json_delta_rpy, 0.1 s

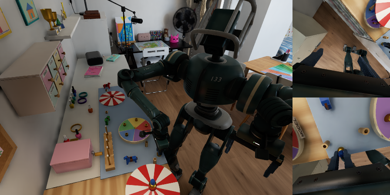R 389 -26 43, -1 -1 -100, -50 -87 2, 16. L 344 303 268, 0 0 -100, 0 -100 0, 110. Base. Camera 795 296 744, -57 -58 -58, -71 70 -1

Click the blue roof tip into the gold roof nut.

{"right": {"position": {"x": 0.0, "y": 0.0, "z": -1.9}, "grip": 0.00}}
